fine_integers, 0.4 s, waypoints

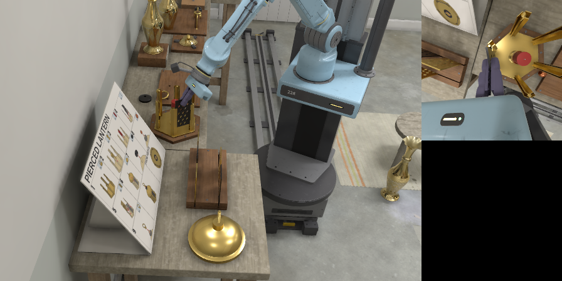R 601 -314 148, 48 -34 -81, -58 -82 0, 2. Base. Camera 1686 245 986, -71 -30 -63, -43 90 6
60084,-31409,14784,26871,-8477,8739,185,0,0,0

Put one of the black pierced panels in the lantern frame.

60084,-31409,11584,26894,-8464,8774,29,-5,-7,-2
